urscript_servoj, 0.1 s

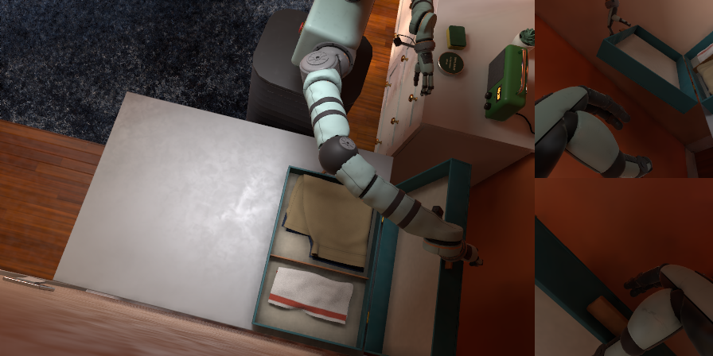R joints -61 122 57 61 151 -62 -12, 524 -583 421, 5 1 -100, 99 10 5, 81, tips 13 -10 103, 18 89 104, 3 89 105. L joints 39 41 -50 138 45 -61 47, 371 -27 267, 23 -42 -88, -43 76 -48, 45, tips 13 -10 104, 18 -68 105, 3 -68 105. Torso joints 305. Base. Camera 62 -915 1495, -5 32 -95, 94 33 7
servoj([-1.0663, 2.1258, 0.9951, 1.0584, 2.6344, -1.0736, -0.2021]) # right
rq_move(0) # right
set_thumb([0.013, -0.010, 0.103]) # right
set_index([0.018, 0.089, 0.104]) # right
set_middle([0.003, 0.089, 0.105]) # right
servoj([0.6861, 0.7142, -0.8776, 2.4080, 0.7867, -1.0690, 0.8154]) # left
rq_move(112) # left
set_thumb([0.013, -0.010, 0.104]) # left
set_index([0.018, -0.068, 0.105]) # left
set_middle([0.003, -0.068, 0.105]) # left
set_torso([0.305])
set_base([0.000, 0.000, 0.0000])

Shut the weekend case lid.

servoj([-1.0664, 2.1209, 0.9829, 1.0758, 2.6254, -1.0491, -0.2068]) # right
set_thumb([0.013, -0.011, 0.104]) # right
set_thumb([0.013, -0.011, 0.104]) # left
set_index([0.018, -0.069, 0.106]) # left
set_middle([0.003, -0.069, 0.106]) # left
set_base([0.000, 0.000, 0.0001])
